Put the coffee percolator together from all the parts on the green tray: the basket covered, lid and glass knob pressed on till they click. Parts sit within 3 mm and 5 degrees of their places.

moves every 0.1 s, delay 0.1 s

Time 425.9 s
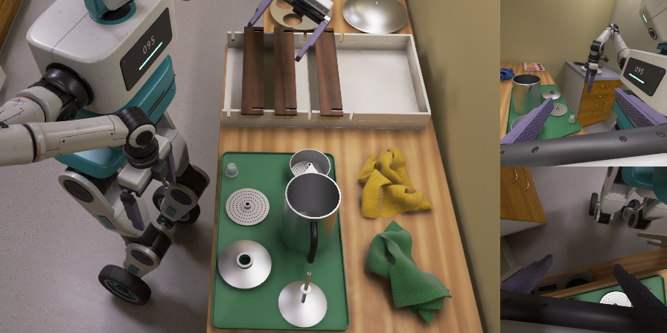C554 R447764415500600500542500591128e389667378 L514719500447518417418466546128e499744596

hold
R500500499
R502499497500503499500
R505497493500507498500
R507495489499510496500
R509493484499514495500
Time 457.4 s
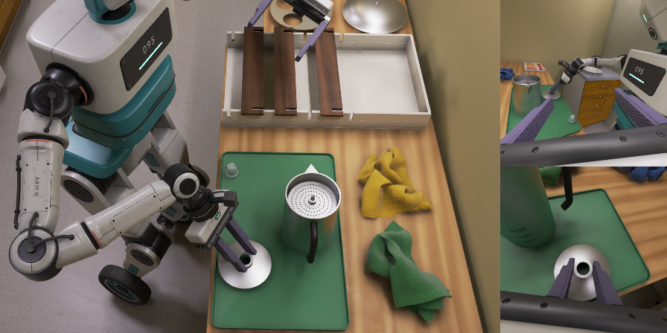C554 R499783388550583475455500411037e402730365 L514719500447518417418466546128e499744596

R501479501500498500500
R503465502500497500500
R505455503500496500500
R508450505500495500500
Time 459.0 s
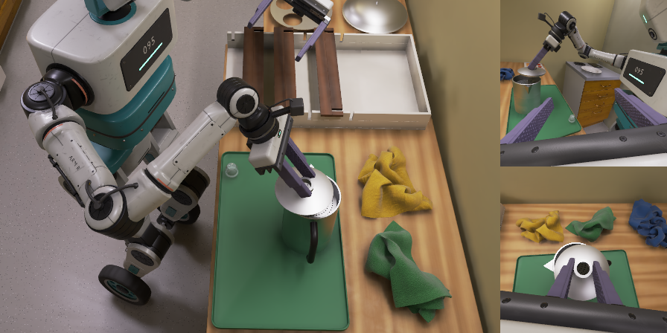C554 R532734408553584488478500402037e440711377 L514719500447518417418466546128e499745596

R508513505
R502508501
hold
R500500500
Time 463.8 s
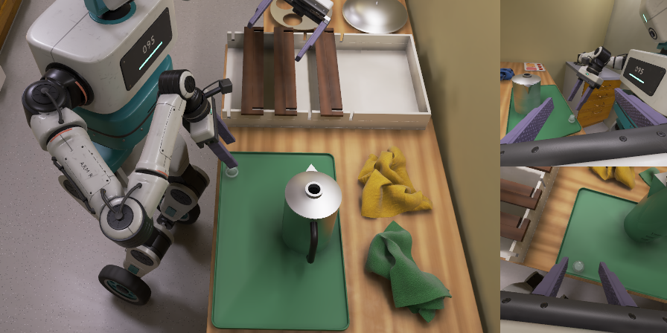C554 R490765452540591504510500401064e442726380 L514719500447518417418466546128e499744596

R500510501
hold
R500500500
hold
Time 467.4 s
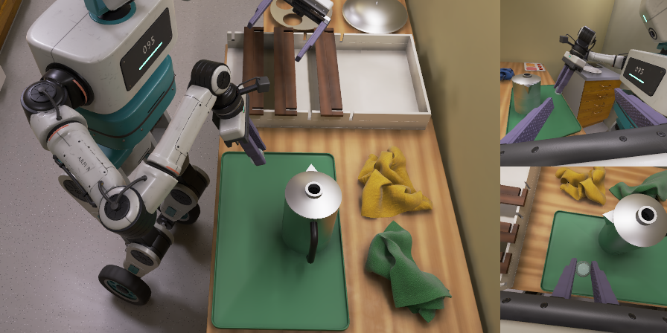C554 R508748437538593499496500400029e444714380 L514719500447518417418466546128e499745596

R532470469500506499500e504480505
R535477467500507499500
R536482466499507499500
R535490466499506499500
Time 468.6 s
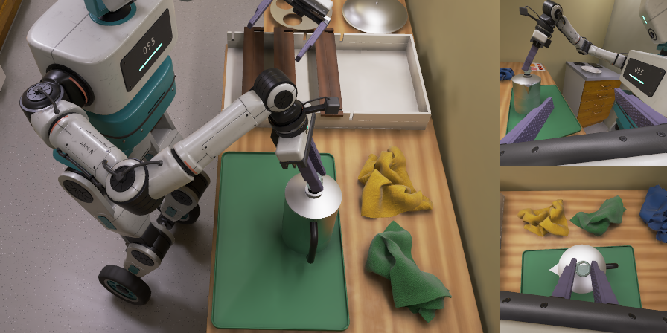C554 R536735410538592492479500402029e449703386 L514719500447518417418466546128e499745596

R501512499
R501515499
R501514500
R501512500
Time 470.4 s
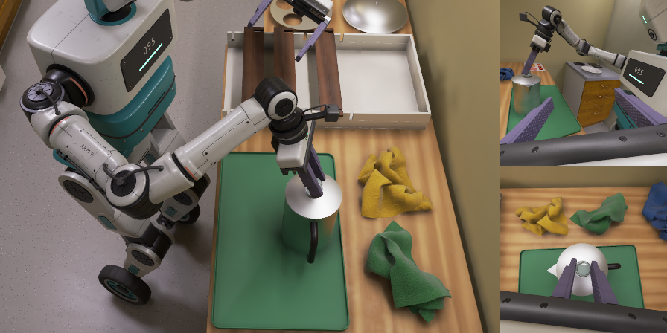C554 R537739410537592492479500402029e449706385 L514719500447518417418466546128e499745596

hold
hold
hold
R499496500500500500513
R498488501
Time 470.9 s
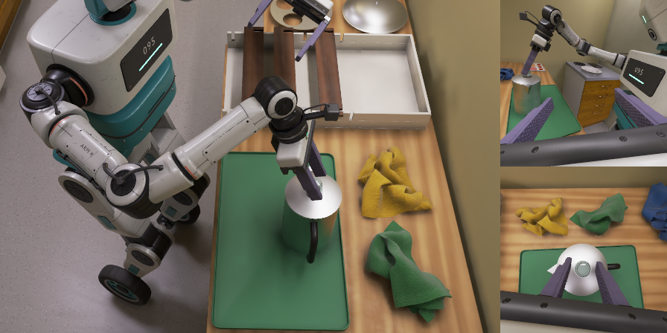C554 R537739410538592492479500402050e449705385 L514719500447518417418466546128e499745596

R495476501500500500526
R492464502
R488457502500500500524
R485455503e497471504
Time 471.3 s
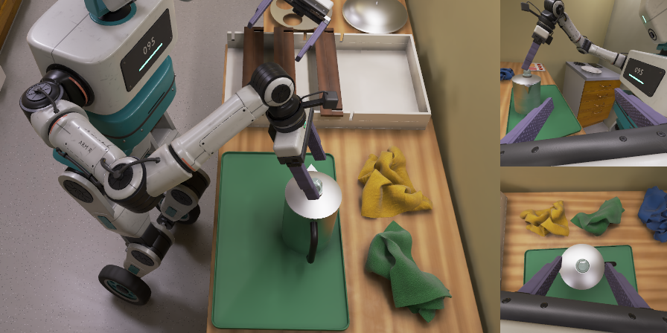C554 R535729410538592492479500402089e449700386 L514719500447518417418466546128e499745596

R485458503499500500515e493468503
R486463503e491468504
R489471502500500500505e491473504
R493480501e493481503
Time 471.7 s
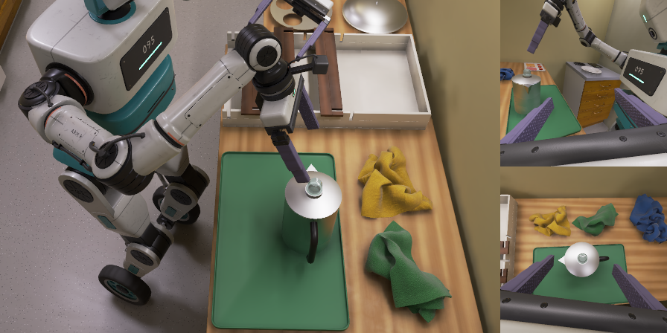C554 R528710412538592491479500402123e446687387 L514719500447518417418466546128e499744596

R497490501e497490502
R499497501
hold
hold
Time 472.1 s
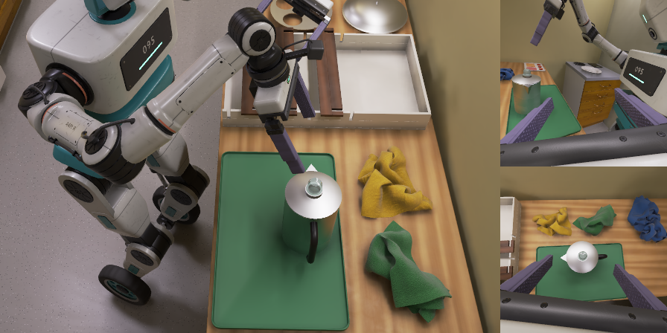C554 R526705412538592492479500402128e444682388 L514719500447518418418466546128e499744596

hold
hold
hold
hold
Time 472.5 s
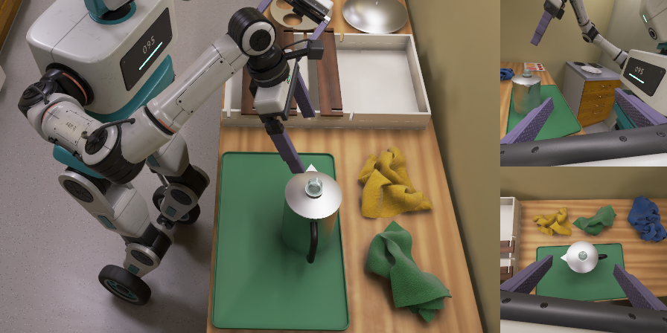C554 R526705412538592492479500402128e444682388 L514719500447518417418466546128e499744596

hold
hold
hold
hold
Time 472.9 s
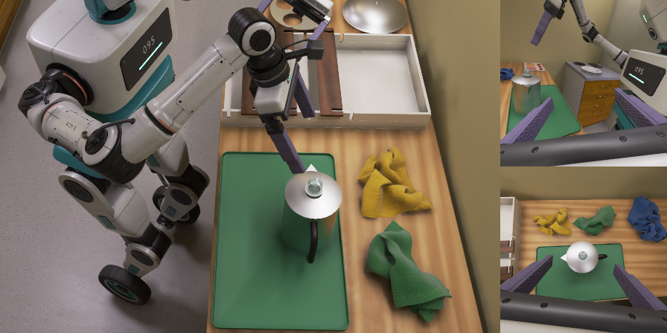C554 R526705412538592492479500402128e444682388 L514719500447518417418466546128e499744596

done
